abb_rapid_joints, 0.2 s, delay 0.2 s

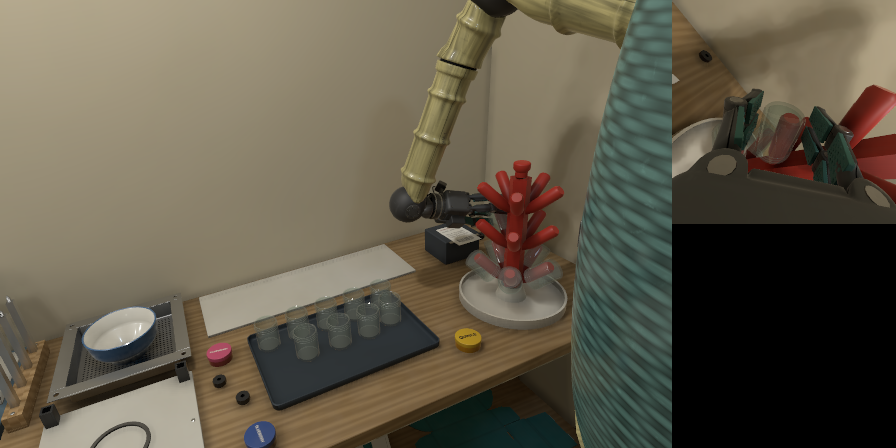R joints 109 22 11 98 103 95 127, 578 -508 208, -51 -83 -24, -67 20 72, 62. Torso joints 819. Camera 72 430 673, 70 -58 -42, -67 -74 -9
MoveAbsJ [108.9,22.3,10.7,98.4,102.7,95.2,126.9], vmax, fine, tool0;
g_MoveTo 62.2;
Set_torso [818.9];

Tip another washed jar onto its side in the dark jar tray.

MoveAbsJ [111.1,21.3,14.4,94.0,106.6,97.6,119.1], vmax, fine, tool0;
